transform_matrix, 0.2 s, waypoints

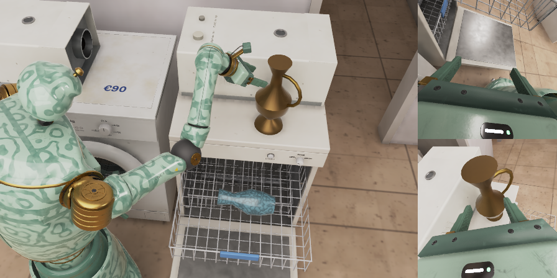R 744 -166 594, 78 -22 -58, -28 -96 -1, 70. L 284 22 23, 40 -68 -61, -78 -61 17, 110. Camera 17 -806 1420, 41 49 -77, 78 -63 1
right matrix: 0.559 -0.278 0.781 0.744 -0.167 -0.961 -0.223 -0.166 0.812 -0.006 -0.583 0.594; gripper: 0.070
left matrix: 0.482 -0.779 0.402 0.284 -0.408 -0.605 -0.683 0.022 0.775 0.165 -0.609 0.023; gripper: 0.110

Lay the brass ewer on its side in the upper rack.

right matrix: 0.558 -0.293 0.777 0.766 -0.176 -0.956 -0.234 -0.170 0.811 -0.006 -0.585 0.583
